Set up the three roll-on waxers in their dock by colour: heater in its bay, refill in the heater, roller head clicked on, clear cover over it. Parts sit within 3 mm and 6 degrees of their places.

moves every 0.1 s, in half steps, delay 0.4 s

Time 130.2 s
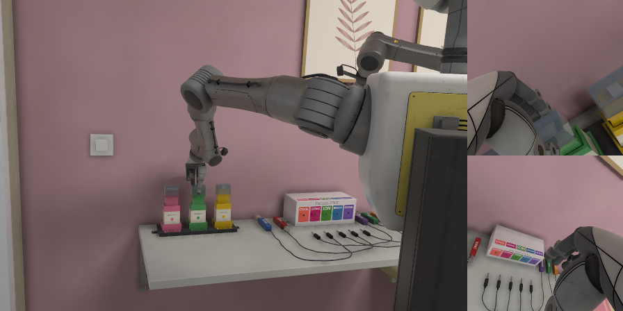C510 R597527584500600500513500599103t509490633i525612635m507613635r489613631e677485537 L469601631500600500532500405024t515471634i527431636m507430634r489453560e479505531

Lt505461484
Lt504464486i496518493m499516493
L501502496t501483496i498508498m500507498
L501496496t500501500i501500500m500500501
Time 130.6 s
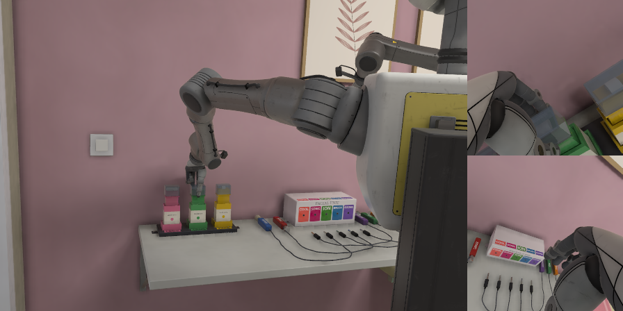C510 R596527584500600500513500599103t509490633i525612635m507613635r489613631e677485537 L469603632500600500532500405024t515471634i527431636m507430634r489453560e479506531

L502494494i501500500m500499500
L502494494i500499500
L502486494t500499500m500499500
L503472495t500501500i500498500m500498500
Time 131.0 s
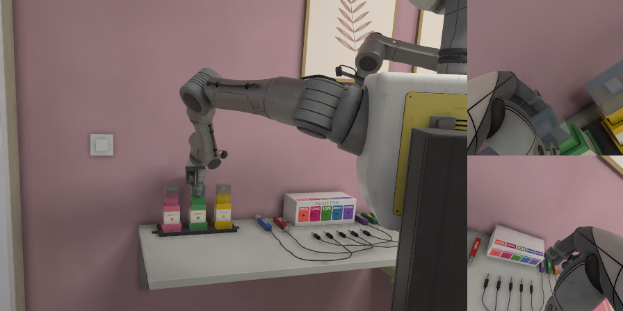C510 R596527585500600500513500599103t509490633i525612635m507613635r489613631e677485537 L469603632500600500532500405026t515472634i526431636m507430635r489453560e479506531

L504454493t499504499i500494499m500494499r500501502
L506440492t500500499i499497500m500498500r500502505
L510436471t500501500i499496500m500496500r500502506
L519440443t499503500i499495500m500494501r500502506e466450453
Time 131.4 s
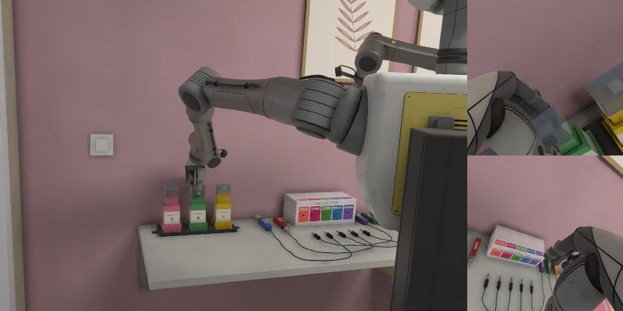C510 R596527585500600500513500599103t509490633i525612635m507613635r489613631e677485537 L468601632500600500532500405030t514474634i527429636m507428635r489453560e478505530

L523448419t499507501i500492500m500491501r500501505e458452444
L525460408t499509500i500490500m500490500r500501504
L524474420t498510500i500490500m500489500
L520484441t498510500i500489500m500489500
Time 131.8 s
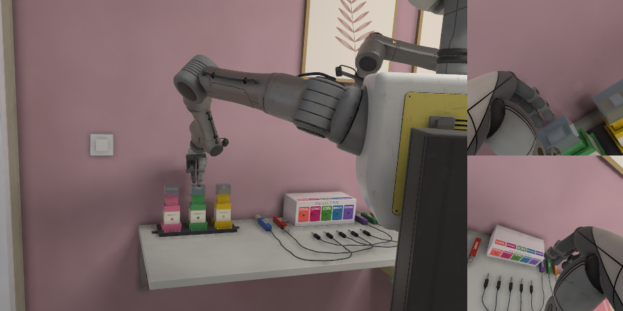C510 R596528585500600500513500599103t509490633i525612635m507613635r489613631e677485537 L470590629500600500533500405036t514476634i526424636m507423635r489455566e475498526

L511492469t498510500i500489500m500489500r500500501
L506498487t498511500i500489500m500490500
Lt499509500i500492500m500492500
Lm500496500
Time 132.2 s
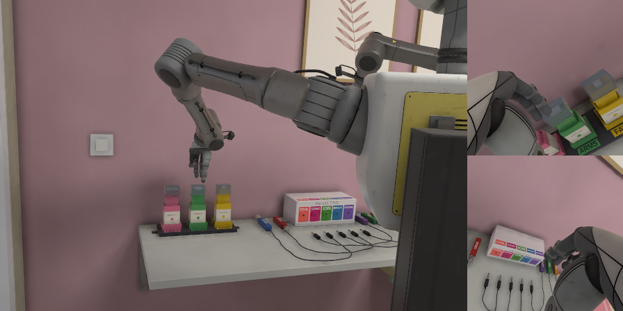C510 R596527584500600500513500599103t509490633i525612635m507613635r489613631e677485537 L474582612500600501533501405060t512487634i526411636m507410635r489457571e465489512

hold
hold
hold
L501496496
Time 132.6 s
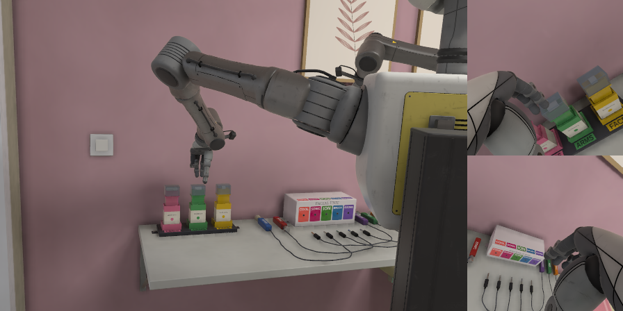C510 R596528585500600500513500599103t509490633i525612635m507613635r489613631e677485537 L475582610500600500532500405086t510500634i526398636m507397636r489457571e464488509

hold
hold
hold
hold
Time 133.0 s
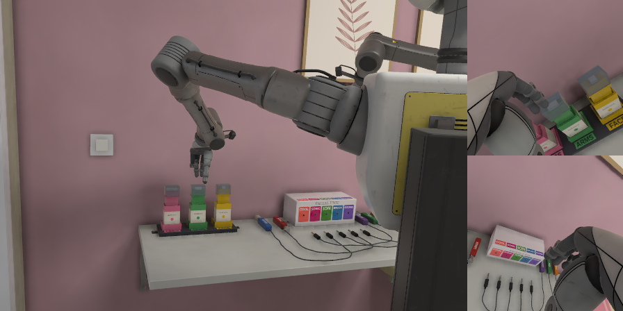C510 R596527584500600500513500599103t509490633i525612635m507613635r489613631e677485537 L475582610501600500532500405087t510501634i526398636m507397635r489457571e464488509

hold
hold
hold
hold
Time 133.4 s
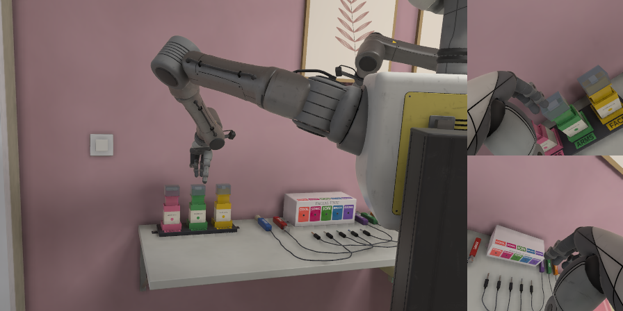C510 R596527585500600500513500599103t509490633i525612635m507613635r489613631e677485537 L475582610501600500532500405087t510501634i526398636m507397635r489457571e464488508

hold
hold
hold
hold
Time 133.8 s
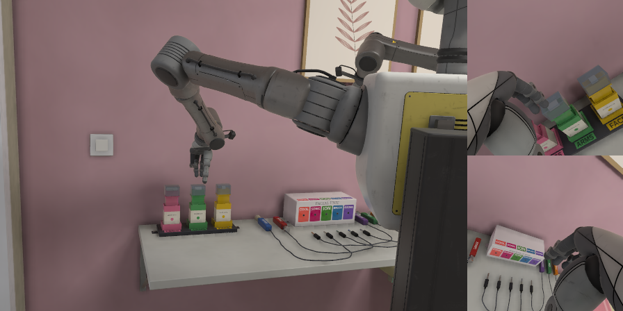C510 R596527585500600500513500599103t509490633i525612635m507613635r489613631e677485537 L475582610500600500532500405087t510501634i526398636m507397635r489457571e464488508

done
